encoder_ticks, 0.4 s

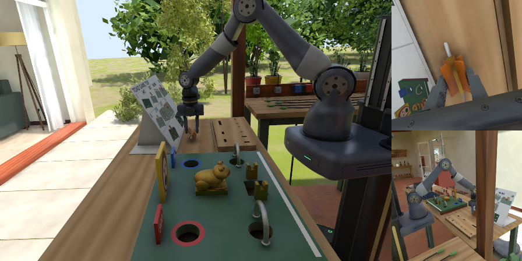R joints 32 53 76 1 51 68, 495 -274 47, 0 1 -100, -98 18 0, 36. Torso joints 507. Base. Camera 599 677 393, -12 -93 -34, -99 14 -5
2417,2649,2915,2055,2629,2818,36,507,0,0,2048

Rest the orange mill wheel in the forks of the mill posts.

2392,2525,2942,2054,2726,2838,0,507,0,0,2048
